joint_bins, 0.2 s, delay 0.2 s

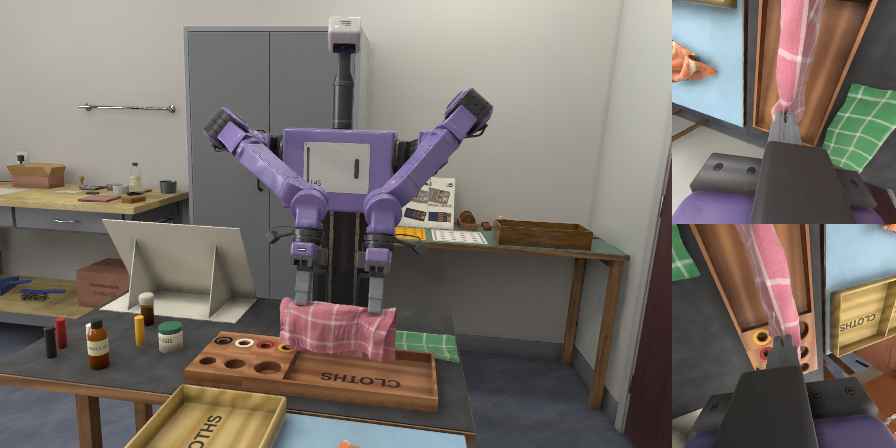R joints 107 4 54 82 -66 -64 2, 558 15 161, 28 0 -96, 96 2 28, 2. L joints 124 24 32 102 -69 -44 -13, 555 174 160, 29 0 -96, -96 -2 -29, 2. Torso joints 831. Base. Camera 1502 260 533, -96 -18 -20, -19 98 3

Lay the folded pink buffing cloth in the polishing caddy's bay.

118 113 129 97 129 130 116 1 122 130 128 114 128 132 116 13 128 128 128 128
